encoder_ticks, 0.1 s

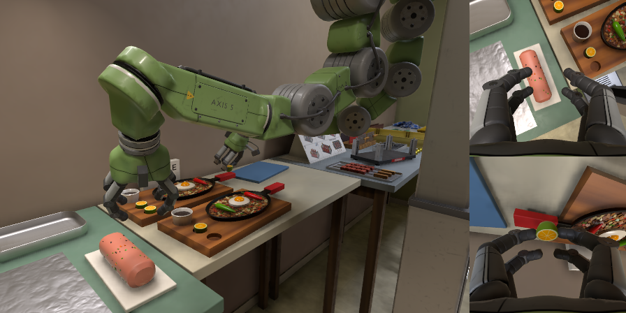R joints -34 0 32 71 145 87 82, 555 77 79, 49 13 -86, -28 96 -1, 26, tips 18 -21 131, 18 21 131, -18 17 130, -18 -16 130. L joints 78 -15 69 51 85 -140 50, 285 552 149, 45 -21 -86, -43 -90 0, 49, tips 18 33 147, 18 -33 147, -18 -33 147, -18 33 146. Torso joints 833. Base. Camera -191 801 365, 67 -70 -23, -72 -69 1
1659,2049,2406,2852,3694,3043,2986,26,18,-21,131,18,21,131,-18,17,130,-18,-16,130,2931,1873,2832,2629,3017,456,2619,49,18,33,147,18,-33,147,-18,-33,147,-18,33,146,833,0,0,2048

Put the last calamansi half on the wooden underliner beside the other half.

1599,2031,2413,2870,3708,3049,2965,11,18,-20,130,18,17,130,-18,17,130,-18,-17,130,2932,1873,2831,2628,3017,456,2619,49,18,32,147,18,-33,147,-18,-33,146,-18,33,147,833,0,0,2048
